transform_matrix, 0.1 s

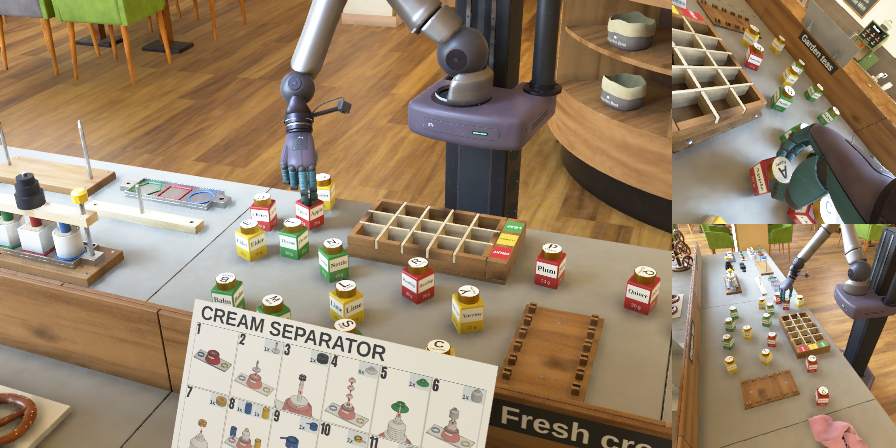R 413 -205 82, 0 0 -100, 85 53 0, 31, tips 15 23 124, 24 69 125, 7 69 126, -10 40 65, -21 39 58. Base. Camera 1737 701 881, -74 -47 -48, -51 86 -5
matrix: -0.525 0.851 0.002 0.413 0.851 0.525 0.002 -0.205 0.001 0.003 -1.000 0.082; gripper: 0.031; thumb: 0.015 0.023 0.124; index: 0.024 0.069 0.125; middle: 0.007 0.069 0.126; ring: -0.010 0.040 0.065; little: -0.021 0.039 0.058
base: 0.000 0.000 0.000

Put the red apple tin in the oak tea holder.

matrix: -0.536 0.844 0.001 0.413 0.844 0.536 0.003 -0.193 0.002 0.002 -1.000 0.111; gripper: 0.016; thumb: 0.015 0.033 0.122; index: 0.023 0.065 0.124; middle: 0.006 0.064 0.124; ring: -0.010 0.040 0.062; little: -0.020 0.039 0.056
